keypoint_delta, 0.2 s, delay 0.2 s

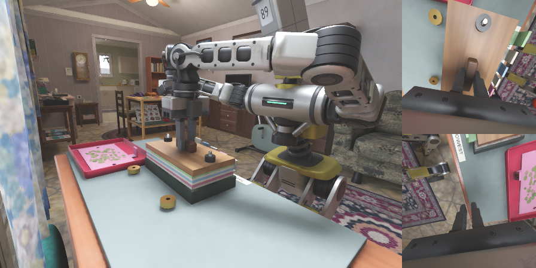R -92 111 758, 0 100 0, -79 0 -61, 12. L -35 153 505, 0 100 0, 79 0 61, 19. Base. Camera 255, 1 24 97, 100 -2 0

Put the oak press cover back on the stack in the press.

R500500500500500500500500500 L500501500512500509488500491 B500500500
